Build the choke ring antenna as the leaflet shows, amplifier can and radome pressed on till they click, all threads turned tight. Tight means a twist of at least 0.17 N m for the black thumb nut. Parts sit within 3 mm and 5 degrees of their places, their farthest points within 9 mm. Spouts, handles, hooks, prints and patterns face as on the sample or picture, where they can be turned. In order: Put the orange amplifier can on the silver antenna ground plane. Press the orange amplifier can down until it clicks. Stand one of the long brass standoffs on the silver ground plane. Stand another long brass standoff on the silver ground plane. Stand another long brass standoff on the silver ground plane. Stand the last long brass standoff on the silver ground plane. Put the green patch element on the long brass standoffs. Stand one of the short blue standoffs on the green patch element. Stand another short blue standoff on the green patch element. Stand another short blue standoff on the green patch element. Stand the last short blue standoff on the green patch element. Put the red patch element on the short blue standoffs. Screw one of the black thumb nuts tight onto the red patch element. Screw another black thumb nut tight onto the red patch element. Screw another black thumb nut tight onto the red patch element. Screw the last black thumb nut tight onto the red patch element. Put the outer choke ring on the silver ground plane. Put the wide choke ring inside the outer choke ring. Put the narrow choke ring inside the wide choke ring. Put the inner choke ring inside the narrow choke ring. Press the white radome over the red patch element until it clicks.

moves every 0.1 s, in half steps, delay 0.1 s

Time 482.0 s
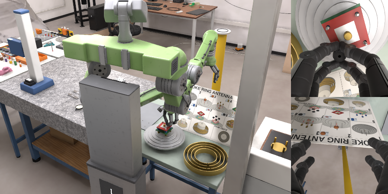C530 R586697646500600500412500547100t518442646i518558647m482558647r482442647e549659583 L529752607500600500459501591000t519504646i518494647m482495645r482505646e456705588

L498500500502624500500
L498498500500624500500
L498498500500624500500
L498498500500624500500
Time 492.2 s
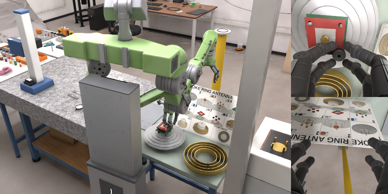C530 R586697646500600500412500547100t518442646i518558647m482558647r482442647e549659583 L529752607500600500554500584010t519514646i518487646m482486647r482514646e457707588

L496500499500376500500
L499500498500376500500
L498498500500376500500
L498498500500376500500
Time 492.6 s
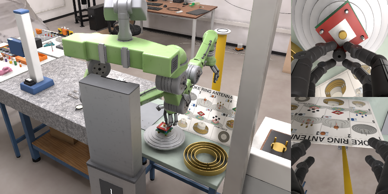C530 R586697646500600500412500547100t518442646i518558647m482558647r482442647e549659583 L529752607500600500460500591010t519514646i518487647m482486647r482513646e456703587

L498498500500376500500
L499498498500376500500
L497500497500376498500e498488500
L498498500500376498500e498496500
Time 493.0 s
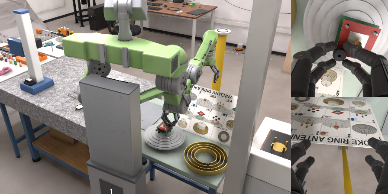C530 R586697646500600500412500547100t518442646i518558647m482558647r482442647e549659583 L529752607499600500407500538010t518514646i518487647m482486647r482513646e455698587

L498500500500374500500
L498498500500374500500e502490500
L496500499500374500500e500498500
L499498498500376500500
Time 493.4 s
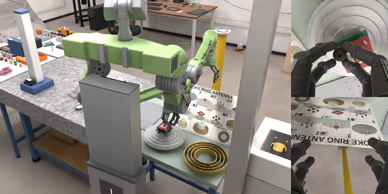C530 R586697646500600500412500547100t518442646i518558647m482558647r482442647e549659583 L529752607500600500412500453010t519514646i518487647m482486647r482513646e455696587

L499498498500376500500
L499498498500376500500
L496500499500376500500
L496500499500374500500
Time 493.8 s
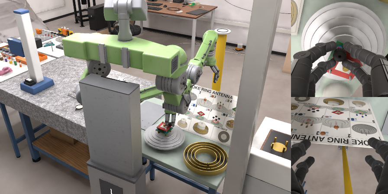C530 R586697646500600500412500547100t518442646i518558647m482558647r482442647e549659583 L529752607500600500480500402010t519514646i518487647m482486647r482513646e455693587

L498498500502376500500
L498498500502384500500
L499498498500424498500
hold
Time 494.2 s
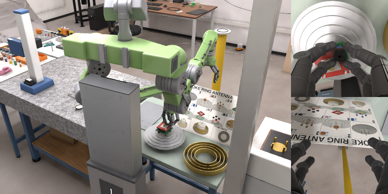C530 R586697646500600500412500547100t518442646i518558647m482558647r482442647e549659583 L529752607499600500568500426010t519514646i518487647m482486647r482513646e455689587

L499500498500494500500
L496500499
hold
Lt500498500i500503500m500502500r500498500
Re501498502 L499500498500502500500t500496500i500505500m500504500r500495500e502510500
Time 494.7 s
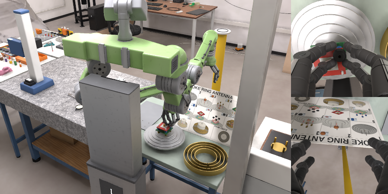C530 R586697646500600500412500547100t518442646i518558647m482558647r482442647e549659583 L529752607500600500572500431010t519514646i518487647m482487646r482513646e454689587

hold
Lt500496500i500505500m500504500r500495500
L498496500t500496500i500505500m500504500r500495500
L498498500500502500500t500496500m500504500
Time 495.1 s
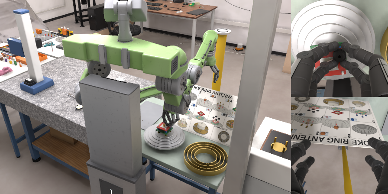C530 R586697646500600500412500547100t518442646i518558647m482558647r482442647e549659583 L529752607500600500572500430001t518509646i518492647m482491646r482508647e455690587

L498498500500504500500t500496500m500504500
L498500500500510500500t500495497i500509495m500508496r500491495
L496500499500522500500t500488493i500520488m500519489r500480488
L498500500500558498500t500487493i500522488m500520489r500479488
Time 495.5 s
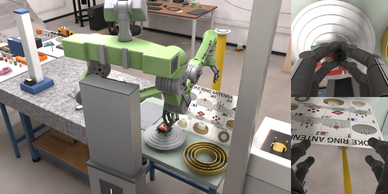C530 R586697646500600500412500547100t518442646i518558647m482558647r482442647e549659583 L529752607500600500569500428000t519507647i518494647m482493647r482507647e455690587

L499498498500594498500t500488495i500519491m500517492r500481491
L498498500500614500500t500486493i500522488m500520489r500478488
L498498500500620500500t500484491i500525485m500521487r500477487
L498498500500620500500t500482490i500528483m500525485r500474484
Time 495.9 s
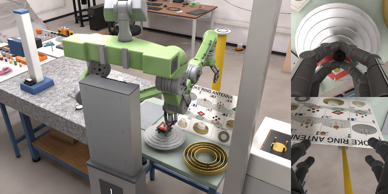C530 R586697646500600500412500547100t518442646i518558647m482558647r482442647e549659583 L529752607500600500520500402000t519506646i518495646m482496645r482504646e454693587

L499498498500620500500t500480488i500531480m500528482r500471481
L498498500500620500500t500478487i500534477m500531479r500468478
L498498500500620500500
L498500500500620500500r500467478
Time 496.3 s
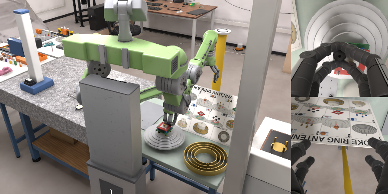C530 R586697646500600500412500547100t518442646i518558647m482558647r482442647e549659583 L529752607500600500439500420000t519505646i518496646m482496645r482505646e455696587

L499500498500620500500
L496498499500620500500
L496498499500620500500
L498500500500620500500
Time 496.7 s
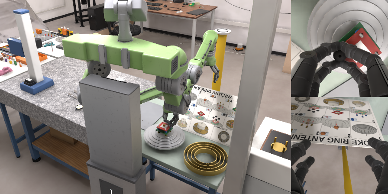C530 R586697646500600500412500547100t518442646i518558647m482558647r482442647e549659583 L529752607500600500402500482000t519505646i518496646m482496645r482505646e455699587

L498500500500620500500
L496498499500620500500
L496498499500620500500
L498500500500620500500
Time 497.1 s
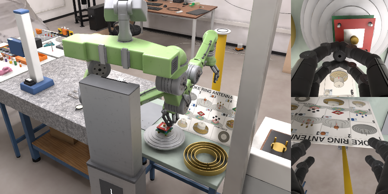C530 R586697646500600500412500547100t518442646i518558647m482558647r482442647e549659583 L529752607500600500428500570000t519505645i518495646m482496645r482505646e455702587

L498500500500620500500
L498498500500620500500t499485491i500525484m500523486r500475485
L498500500500620500500t499486492i500524485m500521487r500476486
L499500498500620500500t499485491i500525484m500523486r500474484
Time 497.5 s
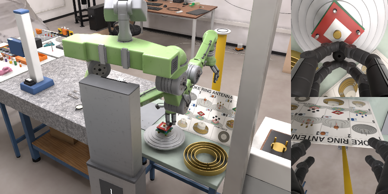C530 R586697646500600500412500547100t518442646i518558647m482558647r482442647e549659583 L529752607500600500505500600000t519504645i518497646m482497645r482505646e456706588

L498498500500620500500t500483490i500529481m500525484r500471481
L496498499500620500500t500486492i500525485m500521488r500475485
L496500499500620500500t500486492i500526484m500522487r500474484
L498500500500620498500t500487493i500525485m500520488r500475485
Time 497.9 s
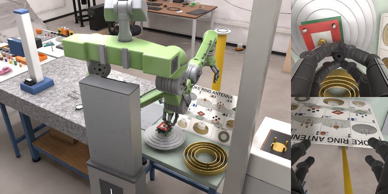C530 R586697646500600500412500547100t518442646i518558647m482558647r482442647e549659583 L529752607500600500578500563000t519503644i518496646m482498644r482505646e457709588

L496500499500620500500t500485491i500528482m500522486r500471482
L496498499500620500500t500486493i500526484m500521488r500473484
L496498499500612500500t500487493i500525485m500519489r500474485
L498498500500572500500t499486492i500527483m500520488r500472483
